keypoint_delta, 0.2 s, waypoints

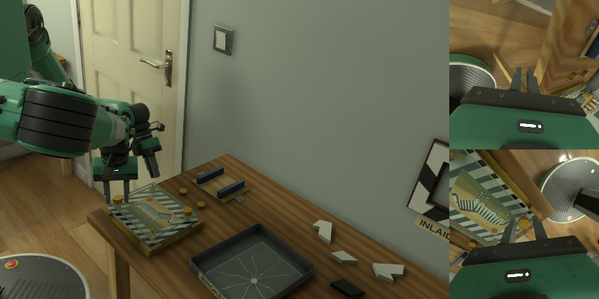R -228 670 862, 0 100 1, -98 0 -22, 36. L -164 750 1110, 36 86 -36, 61 -51 -60, 13. Base. Camera 1529, 5 49 87, 100 -10 0

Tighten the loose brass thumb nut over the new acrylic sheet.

R501500500469499538529500462 L499501501501498498502499498 B500500499
